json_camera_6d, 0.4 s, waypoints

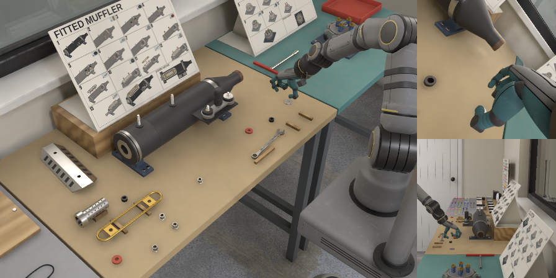R 242 -142 1623, 0 76 65, -73 -45 51, 26, tips 13 13 91, 13 66 92, 5 37 62. Base. Camera 1828, 0 -75 -66
{"arm": {"position": [0.242, -0.142, 1.623], "rotation": [-0.681, 0.474, -0.558, -0.733, -0.445, 0.515], "gripper": 0.026, "thumb": [0.013, 0.013, 0.091], "index": [0.013, 0.066, 0.092], "middle": [0.005, 0.037, 0.062]}, "base": [0.000, 0.000, 0.000]}

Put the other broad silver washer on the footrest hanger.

{"arm": {"position": [0.266, -0.150, 1.656], "rotation": [-0.677, 0.486, -0.553, -0.736, -0.443, 0.513], "gripper": 0.026, "thumb": [0.013, 0.013, 0.091], "index": [0.013, 0.065, 0.092], "middle": [0.005, 0.037, 0.062]}, "base": [0.000, 0.000, 0.000]}
